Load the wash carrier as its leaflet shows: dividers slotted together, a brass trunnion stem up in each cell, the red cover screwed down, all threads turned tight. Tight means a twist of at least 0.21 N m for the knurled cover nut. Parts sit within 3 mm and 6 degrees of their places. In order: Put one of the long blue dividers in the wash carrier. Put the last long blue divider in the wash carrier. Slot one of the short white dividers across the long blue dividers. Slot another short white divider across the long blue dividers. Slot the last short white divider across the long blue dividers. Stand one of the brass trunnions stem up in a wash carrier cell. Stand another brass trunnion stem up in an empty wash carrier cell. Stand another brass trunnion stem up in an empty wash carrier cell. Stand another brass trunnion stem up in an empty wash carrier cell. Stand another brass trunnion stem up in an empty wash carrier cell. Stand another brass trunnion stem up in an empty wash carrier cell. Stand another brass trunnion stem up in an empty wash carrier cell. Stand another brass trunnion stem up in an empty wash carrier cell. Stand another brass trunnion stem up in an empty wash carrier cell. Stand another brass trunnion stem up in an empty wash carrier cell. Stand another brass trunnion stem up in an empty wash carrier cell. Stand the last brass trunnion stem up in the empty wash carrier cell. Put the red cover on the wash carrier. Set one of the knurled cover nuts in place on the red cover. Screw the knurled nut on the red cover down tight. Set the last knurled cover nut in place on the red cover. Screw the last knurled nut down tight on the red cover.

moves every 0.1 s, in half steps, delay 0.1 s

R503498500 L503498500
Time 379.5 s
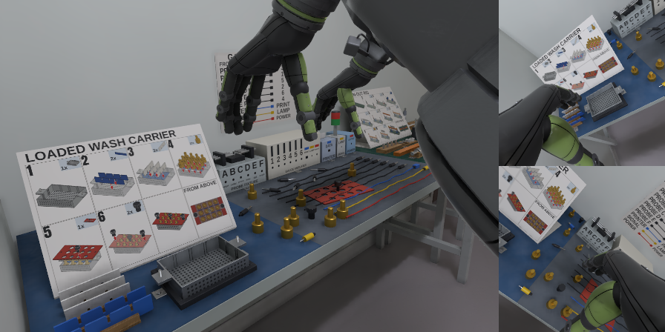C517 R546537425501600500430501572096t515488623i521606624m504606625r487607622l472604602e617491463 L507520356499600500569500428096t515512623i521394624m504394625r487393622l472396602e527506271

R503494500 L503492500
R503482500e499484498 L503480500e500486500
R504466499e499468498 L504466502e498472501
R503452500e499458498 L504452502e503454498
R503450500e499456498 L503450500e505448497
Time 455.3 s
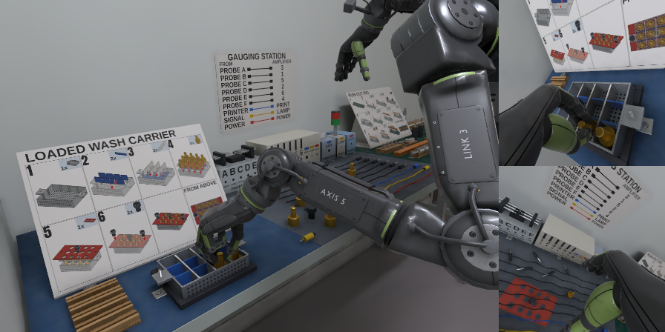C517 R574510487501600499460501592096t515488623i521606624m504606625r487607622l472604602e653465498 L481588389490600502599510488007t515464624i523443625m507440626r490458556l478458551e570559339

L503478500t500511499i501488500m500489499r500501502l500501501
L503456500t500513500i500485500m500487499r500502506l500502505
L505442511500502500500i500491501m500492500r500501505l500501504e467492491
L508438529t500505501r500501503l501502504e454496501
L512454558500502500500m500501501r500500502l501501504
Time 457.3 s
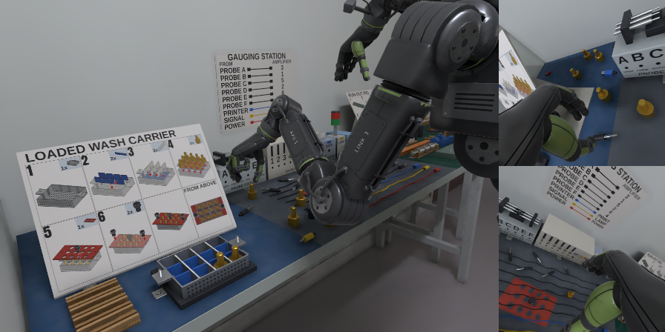C517 R574510487501600499460501592096t515488623i521606624m504606625r487607622l472604602e653465498 L494573470493600501597507478034t515477625i524429625m507428626r490460566l479461559e541564401

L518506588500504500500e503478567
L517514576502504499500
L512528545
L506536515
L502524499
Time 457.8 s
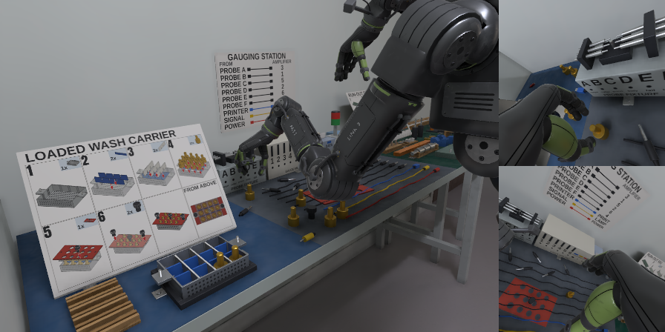C517 R574511487501600499460501592096t515488623i521606624m504606625r487607622l472604602e653465498 L498579489494600500597506476034t515477625i524429625m507428626r490460566l479461559e543561412

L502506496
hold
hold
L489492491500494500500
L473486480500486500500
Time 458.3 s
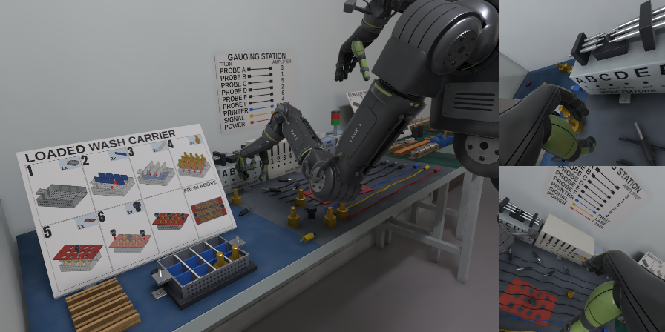C517 R574510487501600499460501592096t515488623i521606624m504606625r487607622l472604602e653465498 L497581489494600501597506476034t515477625i524429625m507428626r490460566l479461559e543561412

L457488467501476502500
L447496459500470503500
L453504465498474501500
L468510476500482500500
L485508486500490500500
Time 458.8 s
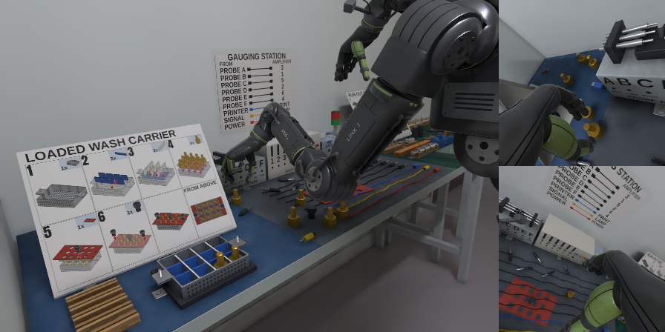C517 R574510487501600499460501592096t515488623i521606624m504606625r487607622l472604602e653465498 L485580480493600499600507498034t515477625i524429625m507428626r490460566l479461559e541560411

hold
hold
hold
hold
L503510500t500495500i500505500m500506500
L506524501501498502500
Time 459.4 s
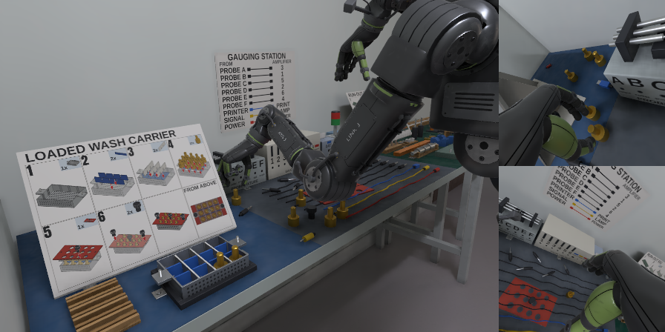C517 R574510487501600499460501592096t515488623i521606624m504606625r487607622l472604602e653465498 L484582479493600499600507500034t515477625i524429625m507429626r490460566l479461559e541560411

L506530501t500495499i500502500m499503499
L504526499t501484496i499507498m499507497r500500498l500499498
L503516498t500499500i500501500m500501500r499500500l501500500
Lm500500501l500500501
Lr500500501
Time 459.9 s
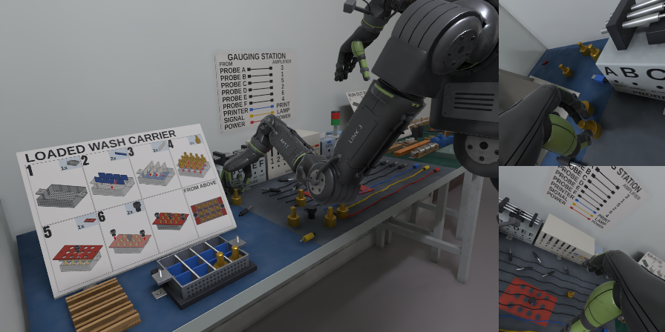C517 R574510487501600499460501592096t515488623i521606624m504606625r487607622l472604602e653465498 L484588479493600499600507501013t516465623i523437624m506437624r490460565l479461558e542561410

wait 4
L502496499
hold
hold
Lt500495500i500505500m500505500
hold
Lt500495500i500505500m500506500
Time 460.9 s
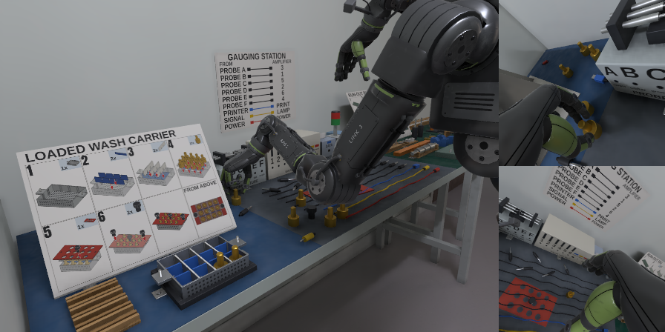C517 R574510487501600499460501592096t515488623i521606624m504606625r487607622l472604602e653465498 L484588479493600500600507501016t515469624i524438626m506438626r490460566l478461560e542561410

L503496498t500495500i500505500
Lt500496500i500505500m500500499
Lt500498499i500501499m500502499l501500499
Lt500494498i499502499m500504498r500500498l501500498
Lt501491496i499503498m500507497r500500497l501500497
